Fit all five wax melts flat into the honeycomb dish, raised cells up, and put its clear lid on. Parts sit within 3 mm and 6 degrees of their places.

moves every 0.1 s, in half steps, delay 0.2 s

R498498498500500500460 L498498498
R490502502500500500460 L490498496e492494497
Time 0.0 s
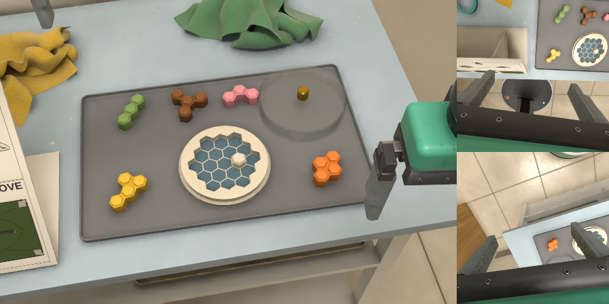C555 R546614305500600500400500499110e608598248 L437597354500600500600500502110e365581310

R478510509500502500460 L476498496e477482490
R456520520500504500470e486496536 L452498497e454474481
R435534530500504500500e477496557 L430498495e438468472
R421542538500504498500e469496568 L414498495e427460462
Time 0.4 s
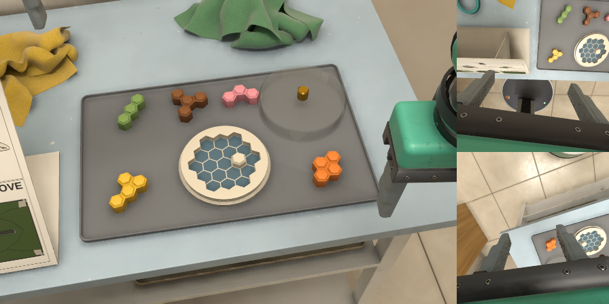C555 R545615306500600500400500499068e607598250 L436597353500600500600500502110e363580309

R417546542500506498500e462498573 L410498496e426452454
R417546542502508500500e458504574 L410498496e433448451
R417546542502506502500 L410498494e437456450
R417546542500506500500 L412498492e444480459
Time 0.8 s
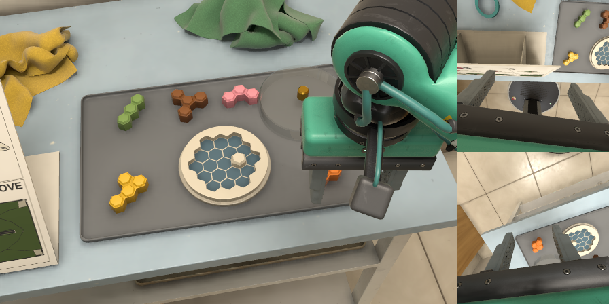C555 R527625316501600499400501504056e601597264 L416597353500600500600500502110e347571301

R417546542500506500500 L418498495e452500468
R417548542502506500500 L434498498
R417548542502506500500 L456498497
R419548542502506500500 L478496497
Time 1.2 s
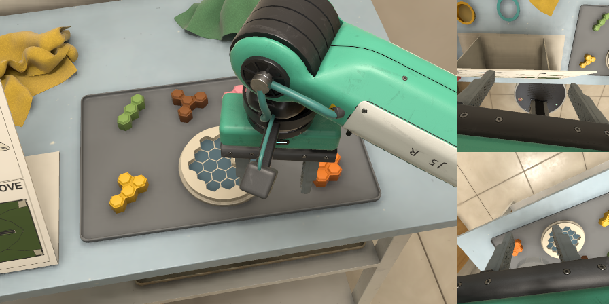C555 R511635324501600499400501508056e590600280 L400597352501600500600499502110e333565291

R419546542502506500500 L492498497
R419546540500506502500
R419546542500506502500
R419548542502506500500
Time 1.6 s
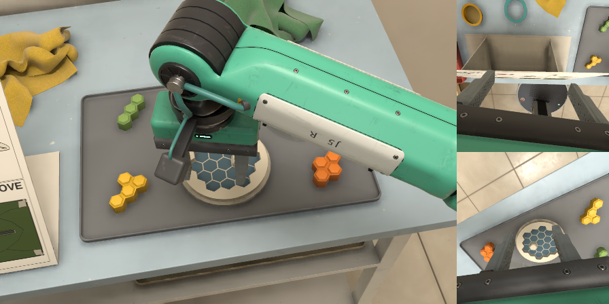C555 R491647335501600499401501513056e575605294 L394597352500600500600500502110e330566289

R419548542502506500500
R421544540502506500500
R425542537502506500500
R441534529502506500500
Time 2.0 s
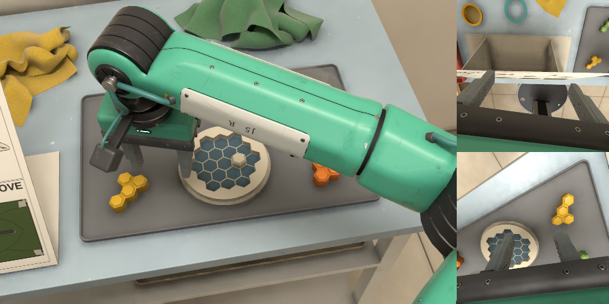C555 R473657344501600499401501517056e559611304 L393597352500600500600500502110e330566289

R462522520
R482510511
hold
hold
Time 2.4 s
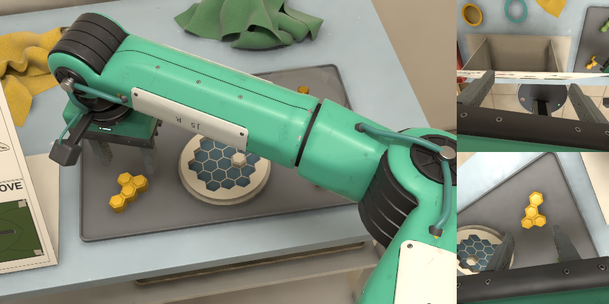C555 R462664350501600499402501520056e545614309 L393598352500600500600500502110e330566289

hold
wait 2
R503496496 L503496496
hold
hold
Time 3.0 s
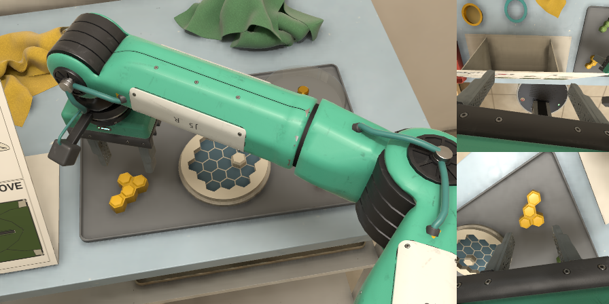C555 R462664351501600500402501520056e544614310 L393597352500600500600500502110e330566289

hold
R500500498
R502506498500500502500
R502514498
R502522498
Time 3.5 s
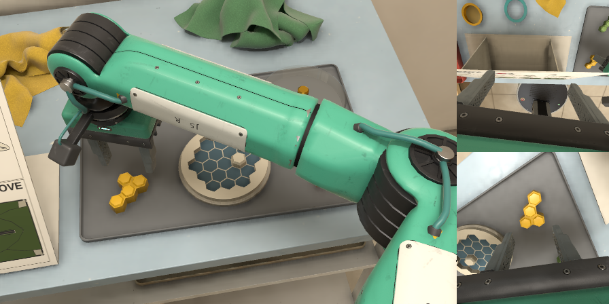C555 R462664351501600500402501520056e545614310 L394597352500600500600500502110e330566289

R500528498
R500528498
R500524498
R500518498
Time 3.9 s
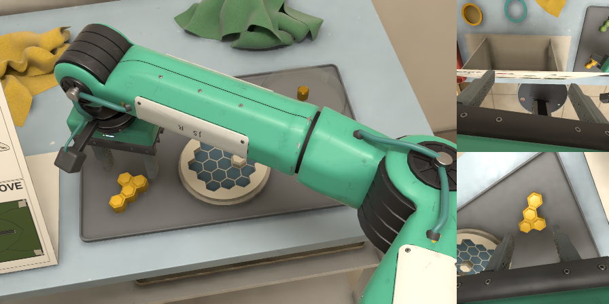C555 R462669351500600500402500520056e545616309 L394597352500600500600500502110e330566289

R500512498
hold
hold
hold
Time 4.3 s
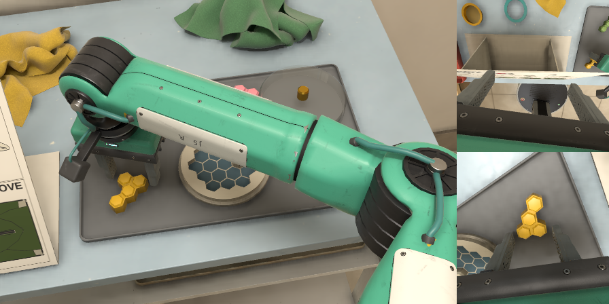C555 R462673351500600500402500520056e545619309 L394597352500600500600500502110e330566289

R502498498500500500477
hold
hold
hold
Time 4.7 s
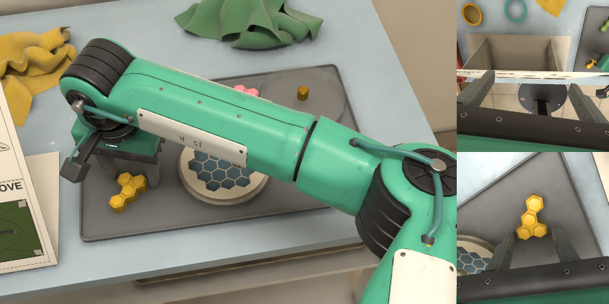C555 R462674351500600500402500520044e545619309 L394597352500600500600500502110e330566289

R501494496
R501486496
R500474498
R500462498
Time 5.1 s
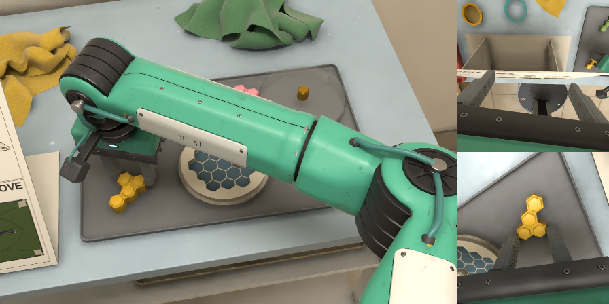C555 R462673350500600499402500520042e545619309 L394597352500600500600500502110e330566289

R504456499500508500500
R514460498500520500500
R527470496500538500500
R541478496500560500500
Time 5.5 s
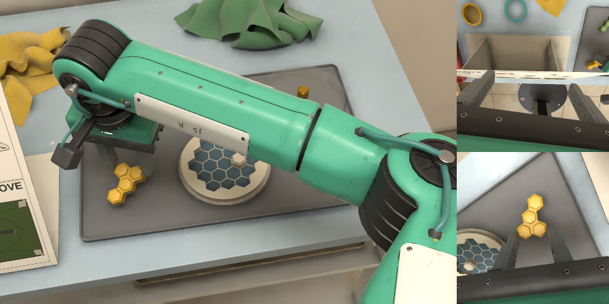C555 R462665351500600500403500524043e545615309 L394597352500600500600500502110e330566289

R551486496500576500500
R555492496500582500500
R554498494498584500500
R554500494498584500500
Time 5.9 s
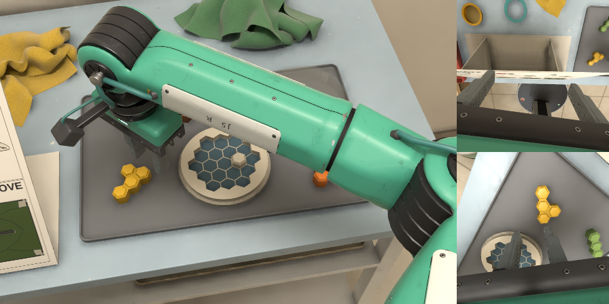C555 R470662350500600500420500560033e552614307 L394597352500600500600500502110e330566289

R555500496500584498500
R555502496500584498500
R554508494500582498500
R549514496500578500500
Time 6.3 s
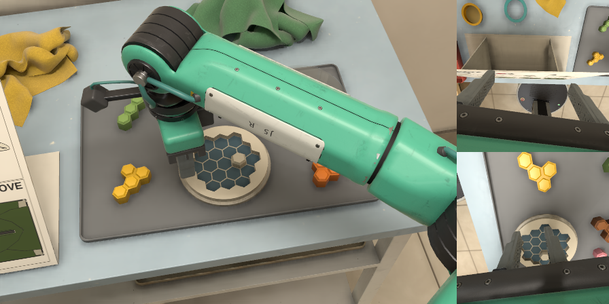C555 R483662349500600499480501598033e561615302 L394597352500600500600500502110e330566289

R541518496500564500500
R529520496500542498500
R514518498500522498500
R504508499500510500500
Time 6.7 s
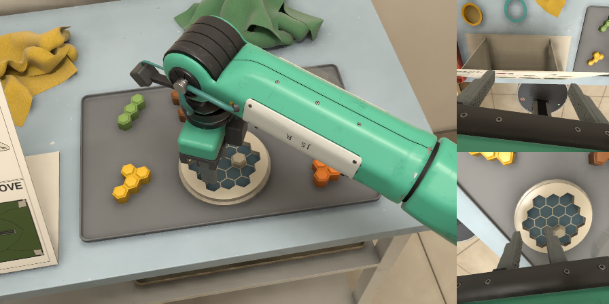C555 R493665349500600499531501595033e569618297 L394597352500600500600500502110e330566289

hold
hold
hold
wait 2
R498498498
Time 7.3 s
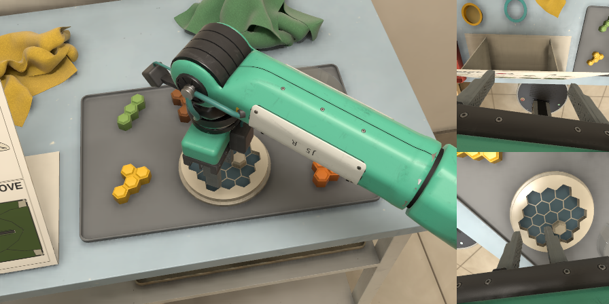C555 R494667349500600499538501592033e570619296 L394597352500600500600500502110e330566289

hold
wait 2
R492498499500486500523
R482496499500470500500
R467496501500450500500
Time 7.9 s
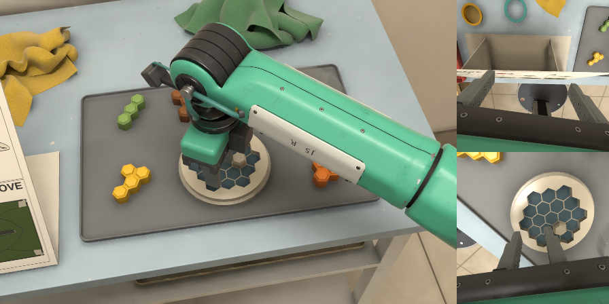C555 R494667349500600499538501593033e570619296 L394597352500600500600500502110e330566289

R455496503500432500500
R449494504500422500500
R447494504500418500500
R447494504500416502500
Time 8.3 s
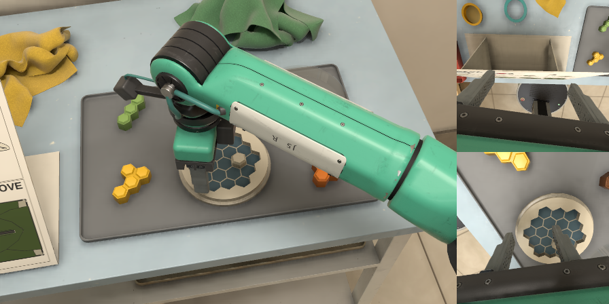C555 R487667349500600499503501600056e565618299 L394597352500600500600500502110e330566289

R447494502500416502500
R449496502502416500500
R449496504502418500500
R451494504500422500500
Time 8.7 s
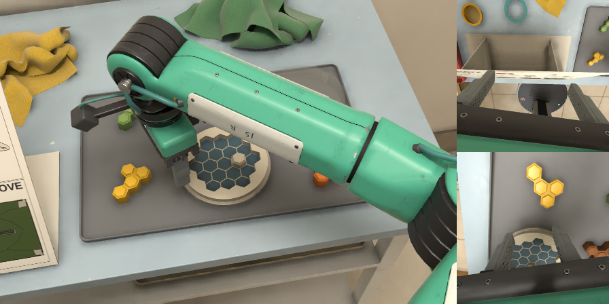C555 R476666351501600499443501582056e556616305 L394597352500600500600500502110e330566289

R455494503500428500500
R467496501500446502500
R480496499500468502500
R492498499500486500500
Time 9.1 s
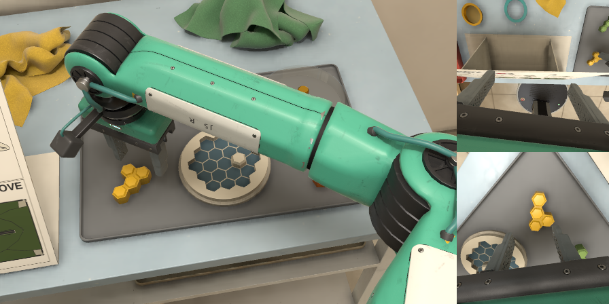C555 R465665352501600500407501537056e547614309 L394597352500600500600500502110e330566289

R498498498502496500500
hold
hold
hold
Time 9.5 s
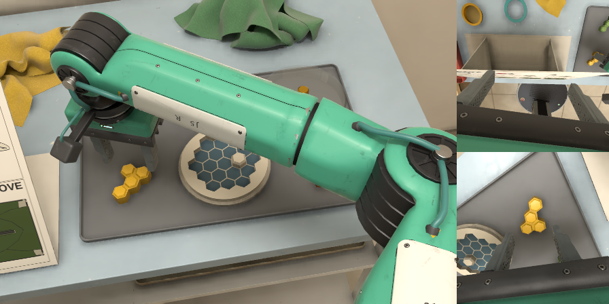C555 R462665352501600500402501522056e545614310 L394597352500600500600500502110e330566289

hold
hold
R502498498
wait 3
R502506500498498500500
R502514500
R500522500
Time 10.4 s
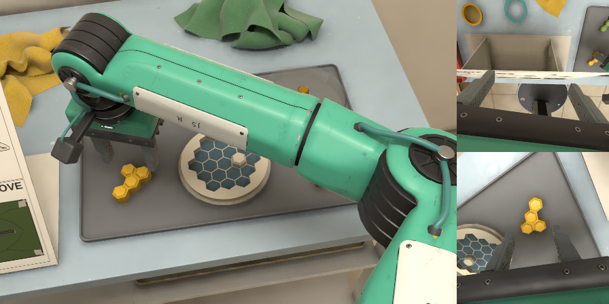C555 R462665352501600500402501522056e545614310 L394597352500600500600500502110e330566289

R500526498
R501526496
R502524498
R502518498
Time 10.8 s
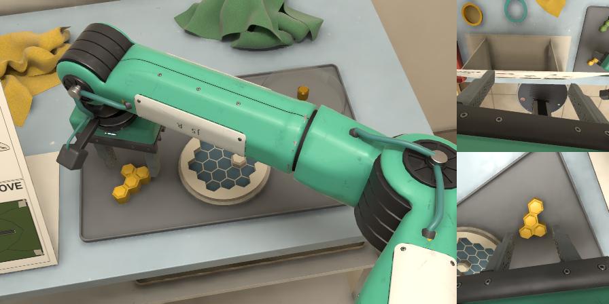C555 R462670352501600499402501521056e544616309 L394597352500600500600500502110e330566289

R500510498
R500504498
hold
hold
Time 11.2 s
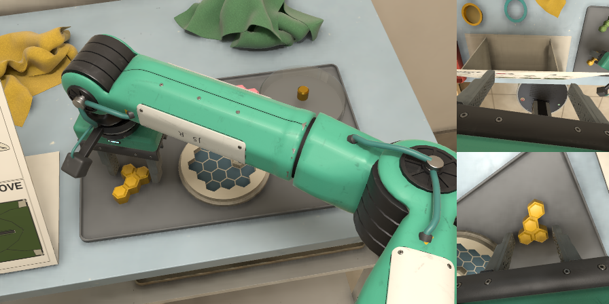C555 R462674352501600499402501521056e544618309 L394597352500600500600500502110e330566289

hold
R500498498500500500477
hold
hold
hold
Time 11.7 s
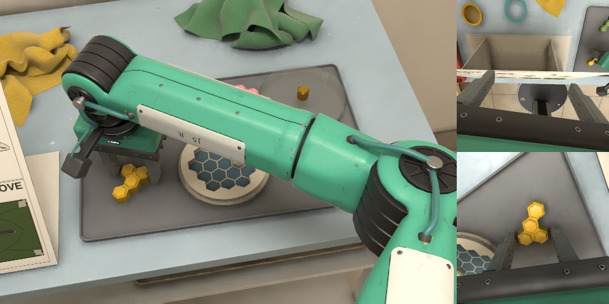C555 R462674352501600499402501521043e544618309 L394597352500600500600500502110e330566289

R502494498
R502486498
R500474498
R500462498
R505456497500506500500
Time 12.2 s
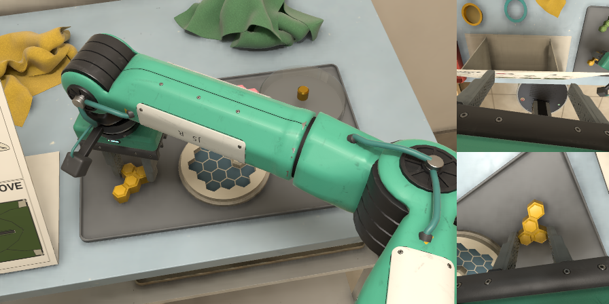C555 R462673352501600499402501521042e544618309 L394597352500600500600500502110e330566289

R513458496500518500500
R525466496500538500500
R537476496500560500500
R547486495500576500500
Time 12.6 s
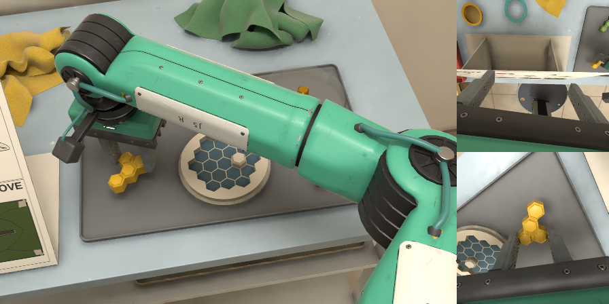C555 R463665352501600499404501527042e545614309 L394597352500600500600500502110e330566289

R552494494500582500500
R552496494500582500500
R550498494500582498500
R550502494500584498500
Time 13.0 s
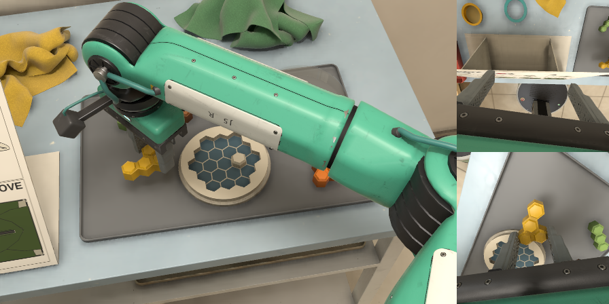C555 R473662351500600499431501572042e553614306 L394597352500600500600500502110e330566289

R552504494500584500500
R550506494500580500500
R547514495500576498500
R539520496500564498500
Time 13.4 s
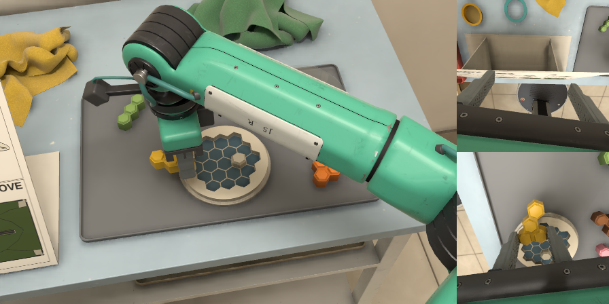C555 R484662350500600499487501599042e562615302 L394597352500600500600500502110e330566289

R525520496502542500500
R513514496502524500500
R505506497
hold
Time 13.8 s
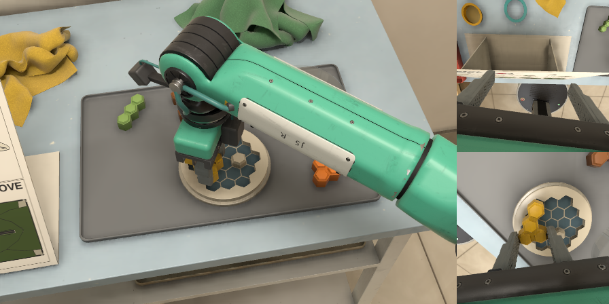C555 R492666350500600500533500594042e568618297 L394597352500600500600500502110e330566289

hold
R500500500
R500504500
R498506498500500502500
R498508498
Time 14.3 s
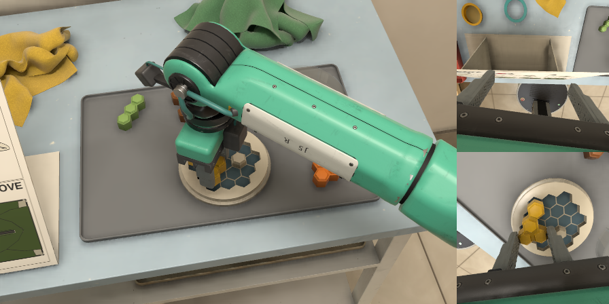C555 R492667350500600500537500593042e569619297 L394597352500600500600500502110e330566289

R500510498
R500512498
R500512498
R500512498
